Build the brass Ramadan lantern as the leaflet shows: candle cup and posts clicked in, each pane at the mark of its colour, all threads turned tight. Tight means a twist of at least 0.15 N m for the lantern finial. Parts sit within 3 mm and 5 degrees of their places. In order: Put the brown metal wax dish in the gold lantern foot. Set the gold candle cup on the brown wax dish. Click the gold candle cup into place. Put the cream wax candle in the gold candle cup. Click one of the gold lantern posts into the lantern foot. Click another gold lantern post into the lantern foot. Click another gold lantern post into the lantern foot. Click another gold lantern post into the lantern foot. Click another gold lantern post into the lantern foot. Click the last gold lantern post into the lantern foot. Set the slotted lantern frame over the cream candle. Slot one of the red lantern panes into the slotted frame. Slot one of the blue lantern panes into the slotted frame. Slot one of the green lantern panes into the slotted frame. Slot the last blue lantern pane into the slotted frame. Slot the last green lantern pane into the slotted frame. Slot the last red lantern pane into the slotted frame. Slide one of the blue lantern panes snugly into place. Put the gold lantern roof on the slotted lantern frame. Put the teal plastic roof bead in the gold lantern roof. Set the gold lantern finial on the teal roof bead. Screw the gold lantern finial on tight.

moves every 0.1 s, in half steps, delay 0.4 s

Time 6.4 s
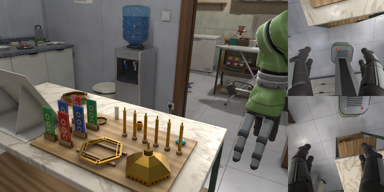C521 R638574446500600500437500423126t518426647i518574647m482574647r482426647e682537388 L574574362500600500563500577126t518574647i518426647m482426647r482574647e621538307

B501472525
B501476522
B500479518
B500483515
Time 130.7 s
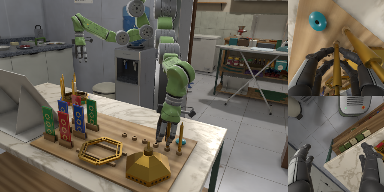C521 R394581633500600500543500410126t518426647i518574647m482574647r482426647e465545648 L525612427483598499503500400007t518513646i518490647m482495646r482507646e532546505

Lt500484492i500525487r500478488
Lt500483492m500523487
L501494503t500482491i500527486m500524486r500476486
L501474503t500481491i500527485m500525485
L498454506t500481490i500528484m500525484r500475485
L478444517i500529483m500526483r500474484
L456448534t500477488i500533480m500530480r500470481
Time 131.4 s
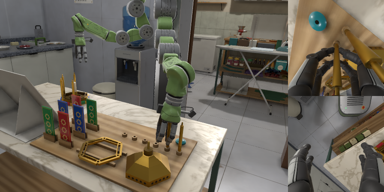C521 R394581633500600500543500410126t518426647i518574647m482574647r482426647e465545648 L525612427483598499503500400005t518512646i518490646m482496645r482506645e533546505

L431464554502498501500t500474485i500537476m500533476r500466477
L415480567502496501500t500472483i500540472m500537472r500463473
L408490573502496501500t500470481i500543468m500539468r500461469
L407492574502496501500
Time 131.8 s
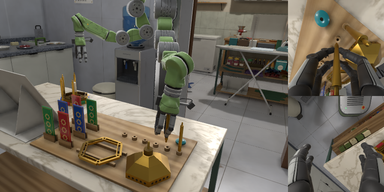C521 R395581633500600500543500410126t518426647i518574647m482574647r482426647e465545648 L520602430483598499503499400005t518511646i518491646m482496645r482506645e531545508

L410494578502496501500
L412494579
L414494579502496501500
L415492582
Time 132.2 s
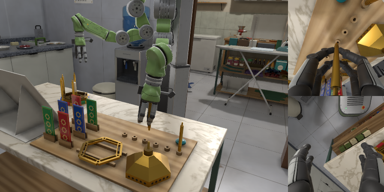C521 R394581633500600500543500410126t518426647i518574647m482574647r482426647e465545648 L502599444483598498506499400004t518511646i518491646m482496645r482505645e524550521

L417492583502496501500
L419492583e487508549
L420492586501496503500e488508545
L423494588e489510543
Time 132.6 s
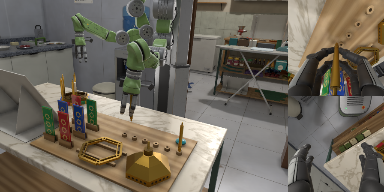C521 R394581633500600500543500410126t518426647i518574647m482574647r482426647e465545648 L484598460483599498509499400004t518511645i518491646m482496645r482505645e519555532

L425494588502496501500e491510537
L426492591e491506533
L428492592502496501500
L430492592
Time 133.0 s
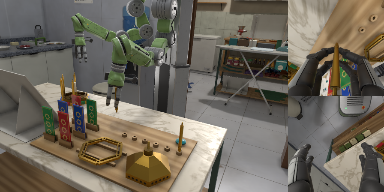C521 R394581633500600500543500410126t518426647i518574647m482574647r482426647e465545648 L467597477483598497512499401004t518511645i518491646m482496645r482505645e517557542

L432494593502496501500
L436494595
L437492595501498503500
L439492598501496503500
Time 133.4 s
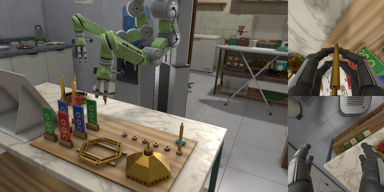C521 R394581633500600500543500410126t518426647i518574647m482574647r482426647e465545648 L452595496483599497515499401004t518511645i518491646m482496645r482505645e515558549

L440492599
L442492600502496501500
L444492600
L446492601502496501500
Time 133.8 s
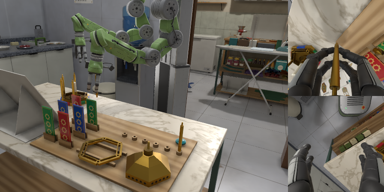C521 R394581633500600500543500410126t518426647i518574647m482574647r482426647e465545648 L438594516483598496517499402004t518511645i518491646m482496645r482505645e512560554

L448492602
L452496601502498501500
L457512595502498501500
L465532581502496501500
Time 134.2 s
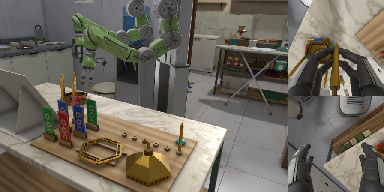C521 R394581633500600500543500410126t518426647i518574647m482574647r482426647e465545648 L426593537483598496520499402004t518511645i518491646m482496645r482505645e506560558

L480544550
L492544520501500503500
L501534503
L503518499
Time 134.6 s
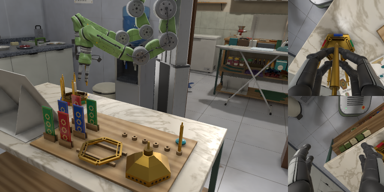C521 R394581633500600500543500410126t518426647i518574647m482574647r482426647e465545648 L416596557484599496523499403004t518511645i518491646m482496645r482505645e499560563

L503508499
hold
hold
L503498499
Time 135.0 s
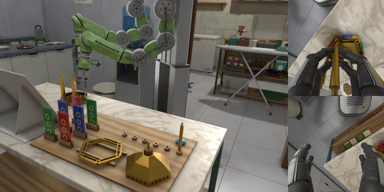C521 R394581633500600500543500410126t518426647i518574647m482574647r482426647e465545648 L415603560483598496523500403004t518511645i518491646m482496645r482505645e500563564

hold
hold
hold
L503498499
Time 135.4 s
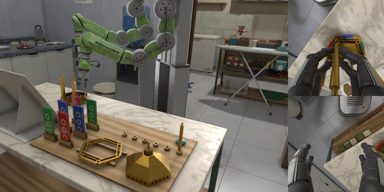C521 R394581633500600500543500410126t518426647i518574647m482574647r482426647e465545648 L415603560483598496523500403004t518511645i518491646m482496645r482505645e500563564

L503498497
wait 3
L502508496504500500500
L500516494507500499500
L502520494
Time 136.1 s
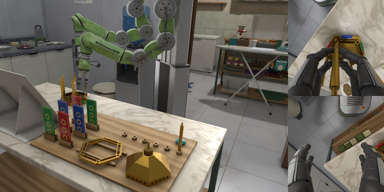C521 R394581633500600500543500410126t518426647i518574647m482574647r482426647e465545648 L415603559483598496522500403004t518511645i518491646m482496645r482505645e500563563

L503520499
L502520501
L502518501
L504518500
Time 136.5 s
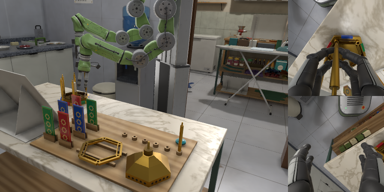C521 R394581633500600500543500410126t518426647i518574647m482574647r482426647e465545648 L415606558484599499523503403004t518511645i518491646m482496645r482505645e500564563

hold
Lt500472484i501543468
hold
L505514498
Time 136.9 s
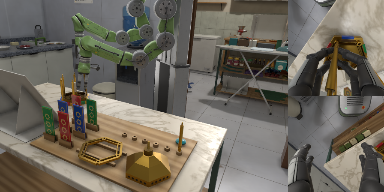C521 R395581633500600500543500410126t518426647i518574647m482574647r482426647e465545648 L414608559483599499522503403004t518510645i518490646m482496645r482505645e500565563

Re500502500 L503486499t500471482i501543467e503490499
L504466500
L504466500
L504482500
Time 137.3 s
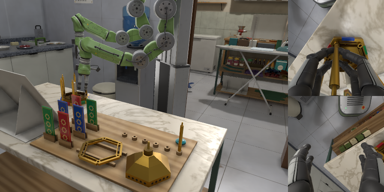C521 R394581633500600500543500410126t518426647i518574647m482574647r482426647e465545648 L414610558484599500523503403004t518510645i518491646m482496645r482505645e500565563

hold
hold
L502498501
hold
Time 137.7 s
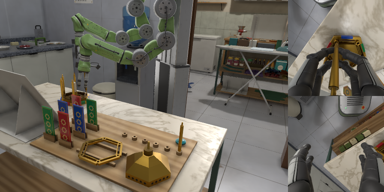C521 R395581633500600500543500410126t518426647i518574647m482574647r482426647e465545648 L415605558483599499523503403004t518511645i518491646m482496645r482505645e500563563

hold
hold
L502504501502500501500
L501510503503500503500
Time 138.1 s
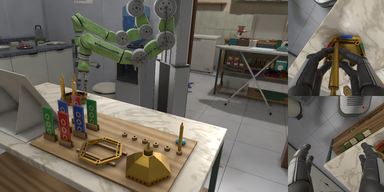C521 R394581633500600500543500410126t518426647i518574647m482574647r482426647e465545648 L415604558484599499523503403004t518511645i518491646m482496645r482505645e500563563

L502516501
L502518501
L503516499
L502514501
L502508501
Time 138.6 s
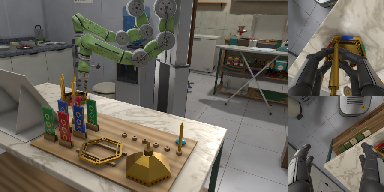C521 R394581633500600500543500410126t518426647i518574647m482574647r482426647e465545648 L415606559482598500522504403004t518511645i518491646m482496645r482505645e501564563

hold
L503500499
hold
L503500499
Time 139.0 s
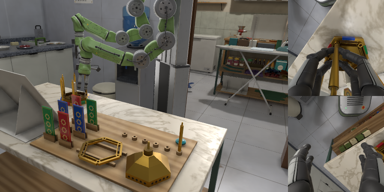C521 R394581633500600500543500410126t518426647i518574647m482574647r482426647e465545648 L415609559482598500522505403004t518511645i518491646m482496645r482505645e501565563

L504508500
L504518500
L506524500
L506528500
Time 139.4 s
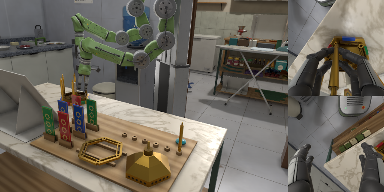C521 R394581633500600500543500410126t518426647i518574647m482574647r482426647e465545648 L415610559482598500522505403004t518511645i518491646m482496645r482505645e501565563

hold
L506526500
hold
Lt501471482i500542469
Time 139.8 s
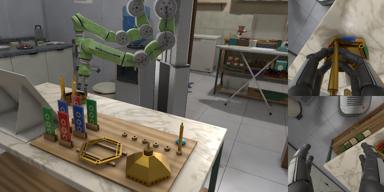C521 R395581633500600500543500410126t518426647i518574647m482574647r482426647e465545648 L415611559481598500522505403004t518510645i518491646m482496645r482505645e501565563

L506522500
L506508500
L504492500
L504490502
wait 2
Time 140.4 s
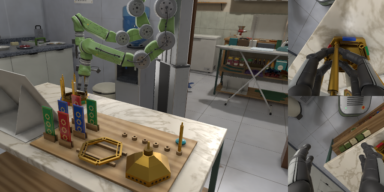C521 R395581633500600500543500410126t518426647i518574647m482574647r482426647e465545648 L414611559482598501522505403004t518510645i518491645m482496645r482505645e501565563

hold
Lt500477487i500534478m500531478r500469479
L504492502t500492496i500513494m500512494r500488494
Lt500501500i500499500m500499500r500501500
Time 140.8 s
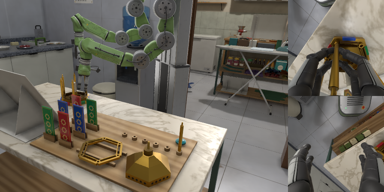C521 R394581633500600500543500410126t518426647i518574647m482574647r482426647e465545648 L414610559482598501522505403004t518511645i518491646m482496645r482505645e501565563

Lt500501500
Lt500501500i500499500m500499500r500501500
L503492499t500501499i500498499m500499499r500501499
L503474499t500505500i500494500m500493500r500506500
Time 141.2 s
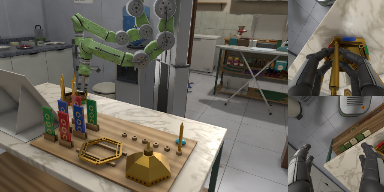C521 R394581633500600500543500410126t518426647i518574647m482574647r482426647e465545648 L415610559482598500522505403007t518513646i518490646m482495646r482507646e502565563

L503448499t500509500i500490500m500487501r500511501
L503420499t500506500i500493500
L503402499t500501501m500492501r500507501
L504402495i500499500
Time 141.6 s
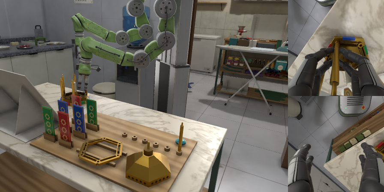C521 R394581633500600500543500410126t518426647i518574647m482574647r482426647e465545648 L415607559482598500523505403013t518516646i518487646m482492645r482510645e501564563

L508414486
L524442456
L539466425
L550484408499498497500
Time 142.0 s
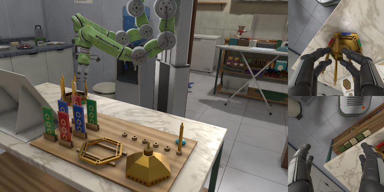C521 R394581633500600500543500410126t518426647i518574647m482574647r482426647e465545648 L415589558481598500522505403025t518521647i518480646m482481647r482519647e498558562

L555492402
L560498401
L559500403498498499500
L560498406
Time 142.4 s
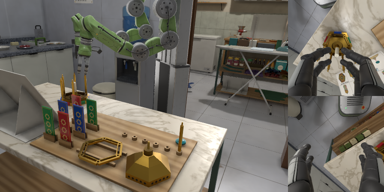C521 R394581633500600500543500410126t518426647i518574647m482574647r482426647e465545648 L422580546482598500523505403024t518520647i518480646m482480647r482520647e501553558

L562498406
L564498405
L564498405
L566498408496498498500
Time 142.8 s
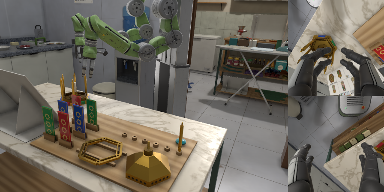C521 R394581633500600500543500410126t518426647i518574647m482574647r482426647e465545648 L433580525482598500524504403024t518520647i518480646m482480647r482520647e507553554

L568498411
L570498412
L570498412498498499500
L572496413
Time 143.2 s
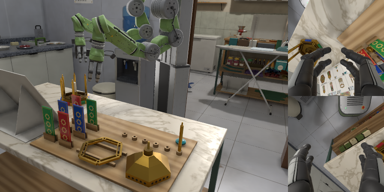C521 R394581633500600500543500410126t518426647i518574647m482574647r482426647e465545648 L446579506482598500524504403024t518520647i518480646m482480647r482520647e512551550

L573496415
L574496418
L576496419496498498500
L578496419
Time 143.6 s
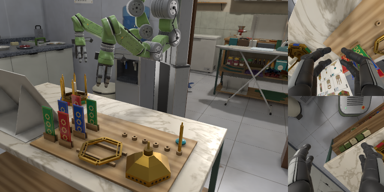C521 R394581633500600500543500410126t518426647i518574647m482574647r482426647e465545648 L461579487482598499525503403024t518520647i518480646m482480647r482520647e515549544

L580498420
L579496422498498499500
L580496425
L582496425
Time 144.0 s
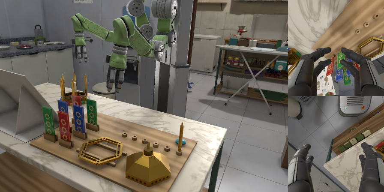C521 R394581633500600500543500410126t518426647i518574647m482574647r482426647e465545648 L476579470482598498526503403024t518520647i518480646m482480647r482520647e517546536

L584496426496498498500
L585496429
L586496431
L588496432
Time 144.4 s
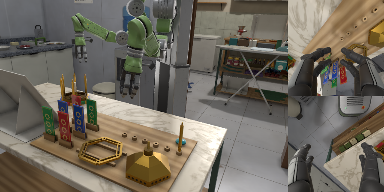C521 R394581633500600500543500410126t518426647i518574647m482574647r482426647e465545648 L493578454482598498527503404024t518520647i518480646m482480647r482520647e521543526

L588496432496498498500
L589494435
L588496437
L586504442496498498500
